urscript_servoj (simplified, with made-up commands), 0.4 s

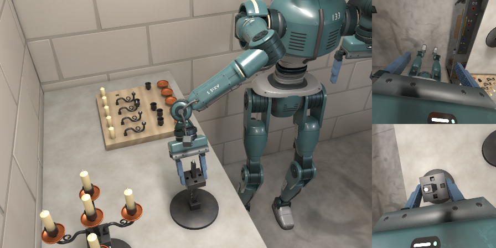R joints 104 1 122 86 106 65 -108, 527 -485 1010, 50 11 -86, 22 -98 0, 58. L joints 117 13 -89 85 -64 99 -105, 417 -4 1257, 0 0 -100, 0 -100 0, 110. Torso joints 495. Base. Camera 1214 -563 1780, -77 7 -63, 10 99 -2
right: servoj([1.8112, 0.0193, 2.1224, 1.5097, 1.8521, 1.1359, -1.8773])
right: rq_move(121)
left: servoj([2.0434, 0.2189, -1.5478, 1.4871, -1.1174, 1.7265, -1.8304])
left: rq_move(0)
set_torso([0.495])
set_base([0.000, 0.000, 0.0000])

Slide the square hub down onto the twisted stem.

right: servoj([1.8086, 0.0300, 2.1423, 1.5043, 1.8544, 1.1188, -1.8898])
right: rq_move(144)
left: servoj([2.0426, 0.2190, -1.5484, 1.4878, -1.1181, 1.7256, -1.8301])
set_base([0.000, 0.000, -0.0001])
